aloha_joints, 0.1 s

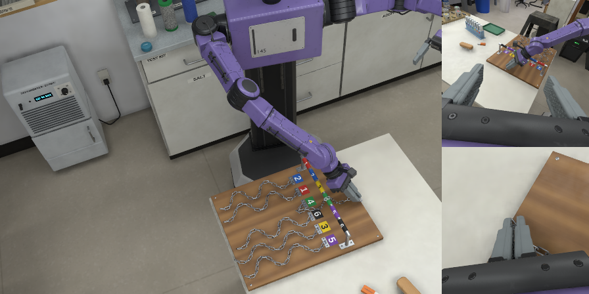R joints 78 -12 57 42 94 25 1, 625 166 26, 41 50 -76, 77 -64 0, 7. L joints 127 122 74 108 111 91 -89, 392 454 364, 57 -74 -35, -80 -60 -1, 94. Torso joints 739. Camera 1526 -239 1571, -62 -2 -78, 13 98 -12
[2.219, 2.125, 1.284, 1.886, 1.938, 1.593, -1.560, 1.00, 1.368, -0.213, 1.000, 0.731, 1.635, 0.434, 0.026, 0.07, 0.739]

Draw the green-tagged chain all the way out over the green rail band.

[2.219, 2.125, 1.284, 1.887, 1.937, 1.593, -1.560, 1.00, 1.481, -0.159, 0.987, 0.874, 1.607, 0.451, 0.123, 0.00, 0.739]
